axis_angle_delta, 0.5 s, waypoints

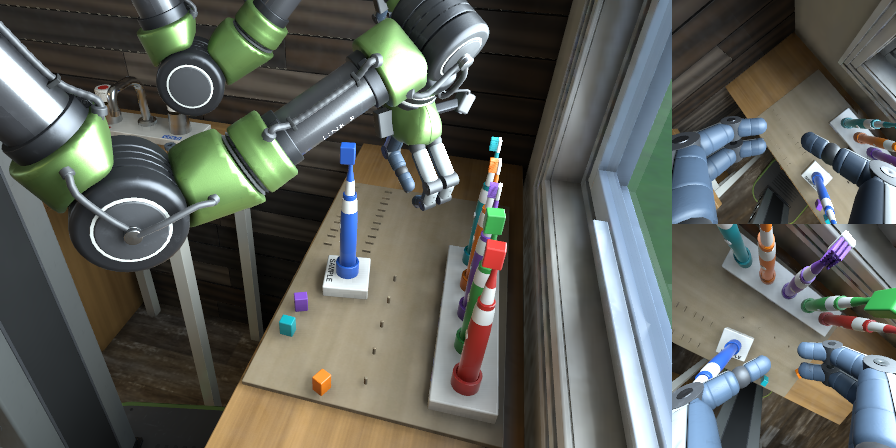R 527 30 245, 17 -7 -98, 45 -88 14, 26, tips 0 -22 129, 12 21 130, -12 21 130. L 527 303 349, 27 35 -90, 57 -81 -15, 33, tips 0 25 129, 12 -25 130, -12 -25 131. Base. Camera 446 -545 623, -4 80 -60, 100 5 1

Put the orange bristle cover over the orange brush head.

right position: -10.9 -12.0 -14.6; rotation: 0.43 -0.02 0.90 15.8; gripper: 2.6; thumb: 0.0 0.0 0.0; index: 0.0 0.0 0.0; middle: 0.0 0.1 0.0
left position: 0.0 0.0 0.0; gripper: 3.3; thumb: 0.0 0.0 0.0; index: 0.0 0.0 0.0; middle: 0.0 0.0 0.0
base: 0.0 0.0 0.0
